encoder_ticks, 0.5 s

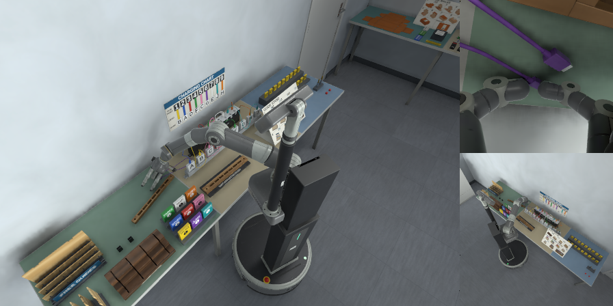R joints -43 68 3 65 14 24 -117, 611 604 10, 22 44 -87, -75 65 13, 9, tips 0 -20 157, 30 115 165, 0 12 158, -30 115 165. Torso joints 797. Base. Camera -527 623 1442, 58 -29 -76, -45 -89 0
1560,2824,2082,2785,2208,2318,714,9,0,-20,157,30,115,165,0,12,158,-30,115,165,797,0,0,2048

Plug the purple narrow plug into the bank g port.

1458,2901,1976,2622,2192,2402,862,0,0,-17,156,30,114,166,0,10,159,-30,113,166,797,0,0,2048
